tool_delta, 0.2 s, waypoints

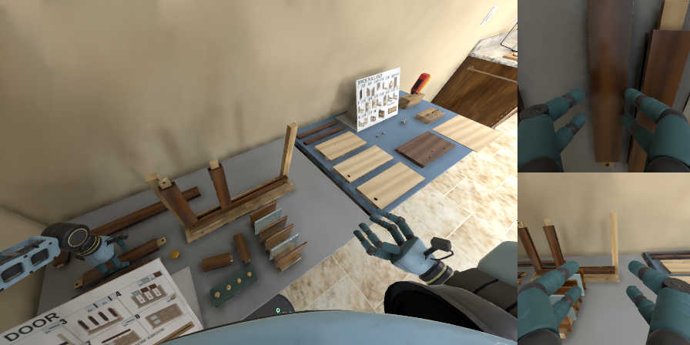R 301 447 193, -58 9 81, 82 7 57, 60, tips 19 -38 131, 19 38 131, -19 38 131, -19 -38 131. L -501 672 162, 0 100 0, 51 0 -86, 48, tips 19 33 130, 19 -31 130, -19 -31 130, -19 31 130. Base. Camera 1467, 0 77 64, 100 0 0

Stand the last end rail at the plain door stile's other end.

R500500500500500500501t500499501i500500500m500501500r500499500 L500500509500500498507t500502501i500495501m500496501r500504501 B500500500
